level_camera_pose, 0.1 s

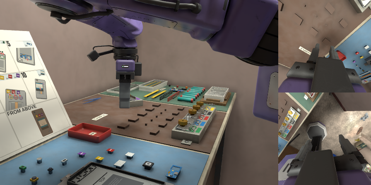R 480 -56 853, 0 100 0, 86 0 50, 94. L -36 178 691, 1 100 0, 8 0 -100, 36. Base. Camera 252, 1 21 98, 100 -3 0
R620486463500600500586500550094 L491545423501600500508500400036 B500500500

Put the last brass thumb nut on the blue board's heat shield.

L481545427500600500561500421036
